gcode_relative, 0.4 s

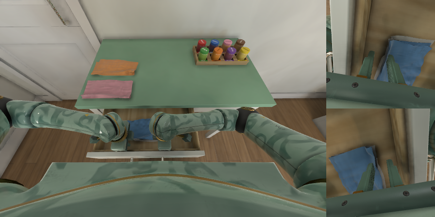R 268 -6 760, 0 -1 -100, -100 -1 0, 27. L 267 166 758, 0 1 -100, 100 2 1, 27. Base. Head 0 62. Camera 159 0 1285, 47 0 -88, 0 -100 0

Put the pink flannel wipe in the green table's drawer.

T1 G91 G1 X35.5 Y2.1 Z45.4 A0.1 B0.4 C0.1 S32.7
T2 G91 G1 X33.0 Y0.4 Z45.3 A-0.1 B-0.1 C0.1 S33.2
